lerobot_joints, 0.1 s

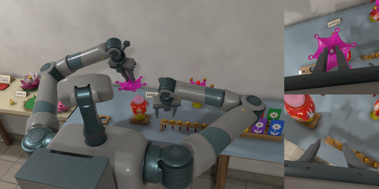R joints 86 38 -76 131 -109 93 71, 548 -115 121, 40 14 -91, 32 -95 0, 73. L joints 98 28 -72 107 -102 99 67, 652 90 256, 44 -7 -90, -15 -99 0, 24. Torso joints 574. Base. Camera -435 -322 928, 79 26 -56, 26 -96 -8
{"right_j1.pos": 85.7, "right_j2.pos": 38.5, "right_j3.pos": -75.7, "right_j4.pos": 131.3, "right_j5.pos": -109.1, "right_j6.pos": 93.2, "right_j7.pos": 71.2, "right_grip.pos": 57, "left_j1.pos": 98.2, "left_j2.pos": 28.5, "left_j3.pos": -72.0, "left_j4.pos": 106.6, "left_j5.pos": -101.8, "left_j6.pos": 99.4, "left_j7.pos": 66.6, "left_grip.pos": 19, "t1.pos": 574.3, "forward.pos": 0.0, "left.pos": 0.0, "turn_left.pos": 0.0}

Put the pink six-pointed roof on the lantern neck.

{"right_j1.pos": 84.7, "right_j2.pos": 38.6, "right_j3.pos": -76.4, "right_j4.pos": 130.9, "right_j5.pos": -110.3, "right_j6.pos": 92.7, "right_j7.pos": 70.7, "right_grip.pos": 57, "left_j1.pos": 98.8, "left_j2.pos": 24.9, "left_j3.pos": -74.1, "left_j4.pos": 108.9, "left_j5.pos": -101.6, "left_j6.pos": 98.8, "left_j7.pos": 72.6, "left_grip.pos": 0, "t1.pos": 574.1, "forward.pos": 0.1, "left.pos": -0.3, "turn_left.pos": 0.0}
